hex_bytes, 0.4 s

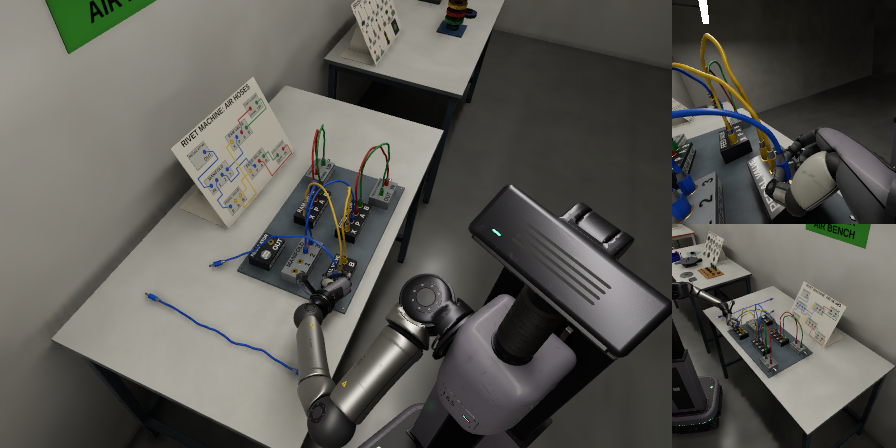R 38 1048 729, -16 47 87, 98 -6 21, 2, tips 15 29 89, 15 49 91, 6 38 53, -8 37 47. Base. Camera 1118, 3 76 65, 100 -4 0

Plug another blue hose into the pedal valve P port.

7DB7F8812800800800FFF7F07F880E8008008008008008008007F37FF800800800
